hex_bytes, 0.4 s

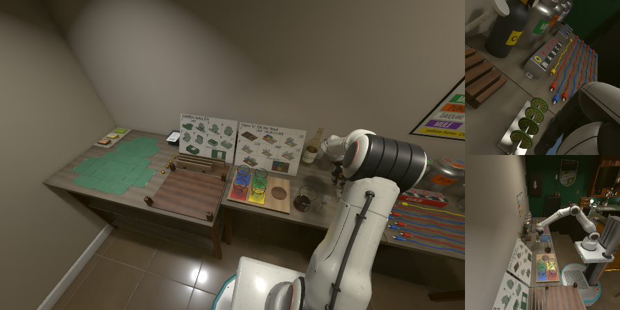R 588 704 511, 1 100 -2, 98 -1 -20, 4, tips 22 47 176, 23 84 178, 9 62 106, -14 57 94, -30 55 84. Base. Camera 817, 0 69 72, 100 0 0

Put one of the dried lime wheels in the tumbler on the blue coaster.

8409B58407E881A87DF78800800800800800800800800800800800800800800800800800800
